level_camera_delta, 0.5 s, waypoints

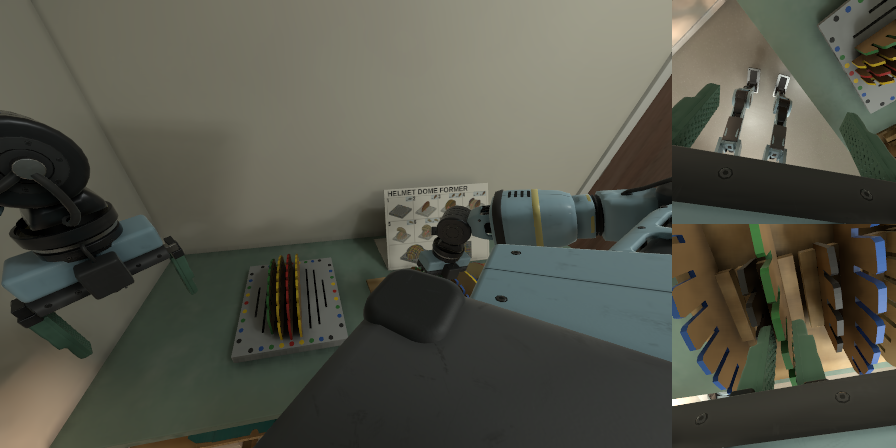R 271 495 414, 0 100 -1, 98 0 18, 16. L -261 267 182, 0 100 0, 66 0 75, 110. Base. Head -49 34. Camera 624, 0 56 83, 100 0 0

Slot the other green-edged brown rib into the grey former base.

R500496500500500500484 L500500500 B500500500
